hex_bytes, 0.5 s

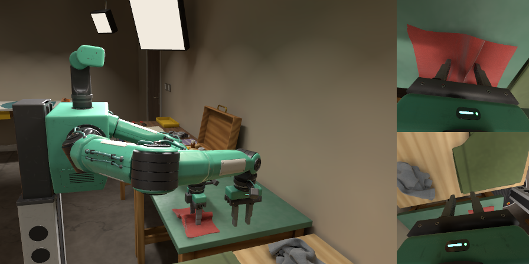R 158 508 871, 0 100 0, -95 0 -32, 36. L 8 635 1102, 0 100 0, 34 0 -94, 58. Base. Camera 648, 1 24 97, 100 -3 0

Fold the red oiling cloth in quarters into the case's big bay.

800800800800800800AB58007FC7FF805801807916800800800
